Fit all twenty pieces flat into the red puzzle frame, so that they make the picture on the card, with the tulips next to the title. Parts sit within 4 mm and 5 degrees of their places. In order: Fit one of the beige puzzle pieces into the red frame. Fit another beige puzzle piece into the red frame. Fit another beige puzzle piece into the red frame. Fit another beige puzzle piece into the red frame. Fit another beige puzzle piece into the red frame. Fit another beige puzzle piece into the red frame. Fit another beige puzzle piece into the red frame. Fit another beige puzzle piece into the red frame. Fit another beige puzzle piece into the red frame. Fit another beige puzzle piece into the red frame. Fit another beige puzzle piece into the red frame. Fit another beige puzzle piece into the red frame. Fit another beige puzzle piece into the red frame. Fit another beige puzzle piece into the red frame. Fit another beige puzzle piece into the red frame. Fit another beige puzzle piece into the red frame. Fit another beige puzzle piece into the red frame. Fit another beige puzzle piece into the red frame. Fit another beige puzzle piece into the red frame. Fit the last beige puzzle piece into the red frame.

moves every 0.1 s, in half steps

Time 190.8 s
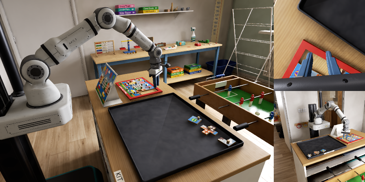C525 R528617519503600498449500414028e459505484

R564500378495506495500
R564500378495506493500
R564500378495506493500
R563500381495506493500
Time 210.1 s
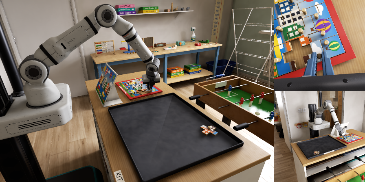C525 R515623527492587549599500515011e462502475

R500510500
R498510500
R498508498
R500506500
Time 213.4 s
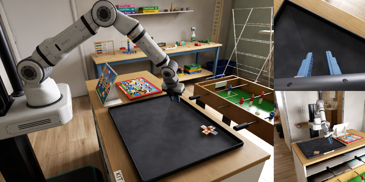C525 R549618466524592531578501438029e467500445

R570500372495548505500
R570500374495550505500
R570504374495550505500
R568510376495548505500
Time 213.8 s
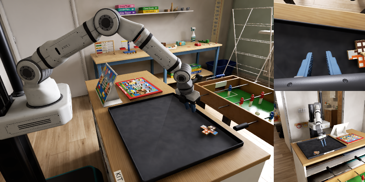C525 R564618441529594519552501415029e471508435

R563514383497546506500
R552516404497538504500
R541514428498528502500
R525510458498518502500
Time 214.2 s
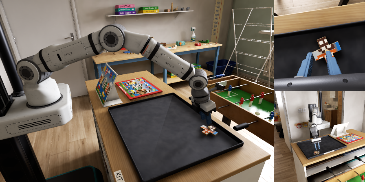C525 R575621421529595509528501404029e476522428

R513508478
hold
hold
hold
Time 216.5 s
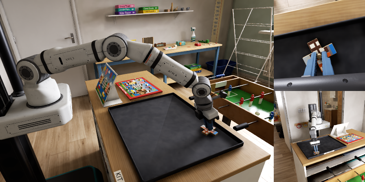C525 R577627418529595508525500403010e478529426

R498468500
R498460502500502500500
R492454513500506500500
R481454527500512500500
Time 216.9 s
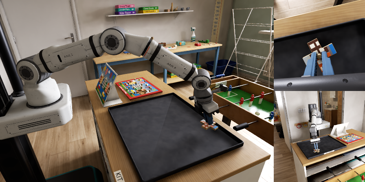C525 R576620419529595507522501402010e476523427

R464464551500524500500
R452474575500534500500
R436486595500544500500
R428494609500550500500
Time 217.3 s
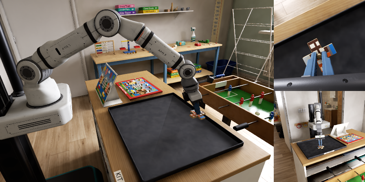C525 R567615432531595500501500400010e471508437

R422500613500552500500
R423500615500554500500
R421500616502554502500
R423500615502554502500
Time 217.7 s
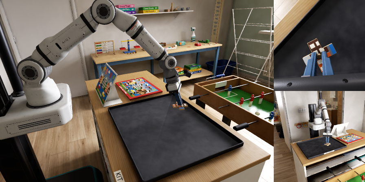C525 R549615458528595488461500408010e465497453

R422500613500554500500
R422500613500556500500
R421500616500556500500
R421500616502554500500
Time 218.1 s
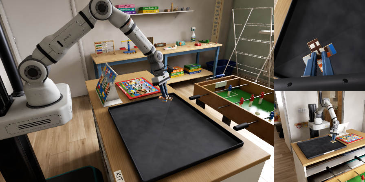C525 R535615478523595479433500426010e458494469

R422500613502554500500
R422500613502554502500
R423504615500554502500
R423508615500554502500
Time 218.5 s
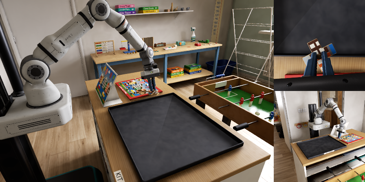C525 R517615504512595471408500460010e452495483

R424512611500552500500
R429514602502550500500
R441516585502542500500
R456514564502532502500
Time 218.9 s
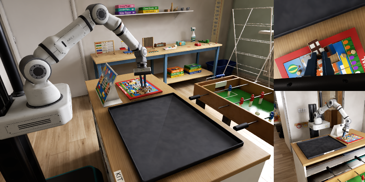C525 R503618523503595469400500492010e448500496

R473512540500518502500
R487508520500508500500
R495504507
hold
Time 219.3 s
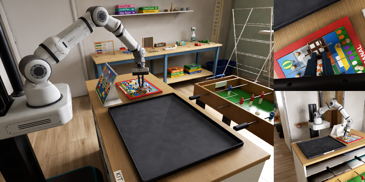C525 R500620527501595469400500497010e447502499

hold
hold
R500502500
R498506502502502502500
R498510502
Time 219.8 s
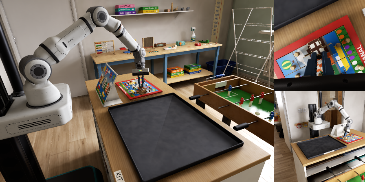C525 R500621527500595470400499498010e447503499

R500512500500500500500
R500512500
R498512500
R500510500
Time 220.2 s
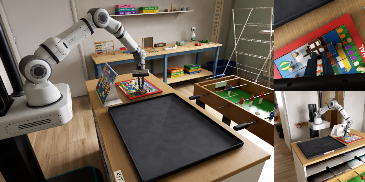C525 R500623527500595469400499498010e448504500

R500510498
R500510500
R500510500
R500508500
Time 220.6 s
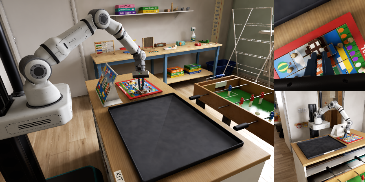C525 R500625527500595469400499498010e448506500

R500506500
R500504500
R500506500
R500506500
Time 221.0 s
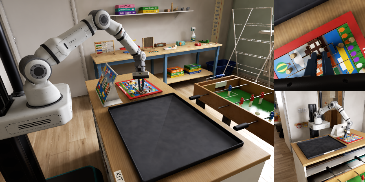C525 R500626527500595469400499498010e449506501

R500508500
hold
hold
hold
R500500500500500500510
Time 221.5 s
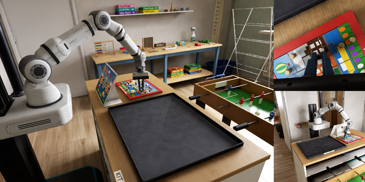C525 R500627527500595469400500498010e449507501

R500500500500500500509
hold
hold
R498494498
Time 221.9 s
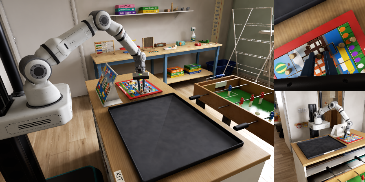C525 R501628527500595469400500498019e449507501

R498482498
R500464498
R501444494
R505426479500500500525
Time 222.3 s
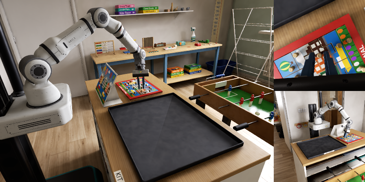C525 R500623527500595469400500498019e447503499

R513412458
R518406435500500500540
R521404418500500500540
R525408412500500500540
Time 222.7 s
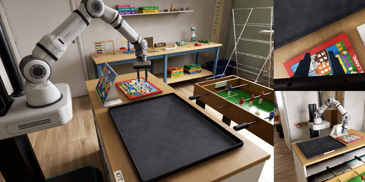C525 R503605517501595470400500497038e444490489

R525418412500500500540
R520434425498500502540
R515452444498500502540
R510472466498500500540
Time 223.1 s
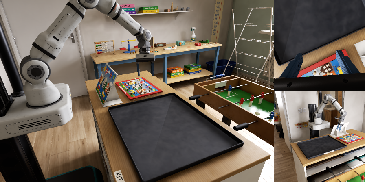C525 R508590501500595470400499497074e442481478

hold
hold
hold
hold
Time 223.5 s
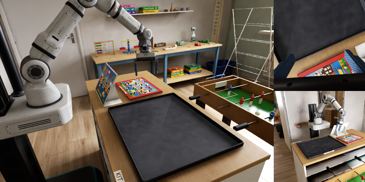C525 R509588498500595469400499497110e441480477

hold
hold
hold
hold
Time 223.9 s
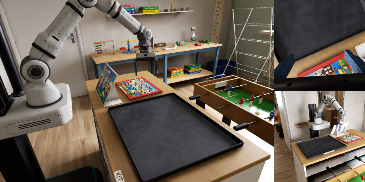C525 R509588498500595469400499497110e441480477

hold
hold
hold
hold
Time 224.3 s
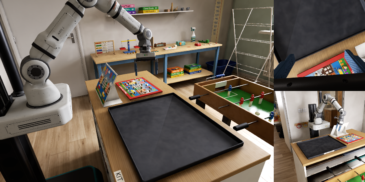C525 R509588498500595469400499497110e441480477

done
